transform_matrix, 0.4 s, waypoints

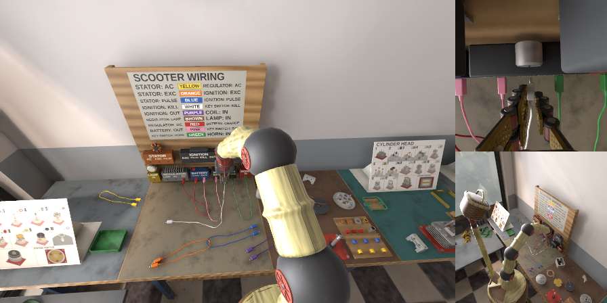R 692 9 94, 21 -5 -98, -20 -98 0, 11. Base. Camera 61 169 863, 73 -21 -65, -27 -96 0
matrix: 0.956 -0.205 0.209 0.692 -0.199 -0.979 -0.047 0.009 0.214 0.004 -0.977 0.094; gripper: 0.011
base: 0.000 0.000 0.000

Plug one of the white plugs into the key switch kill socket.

matrix: 0.949 -0.200 0.245 0.718 -0.194 -0.980 -0.051 0.002 0.250 0.001 -0.968 0.094; gripper: 0.000
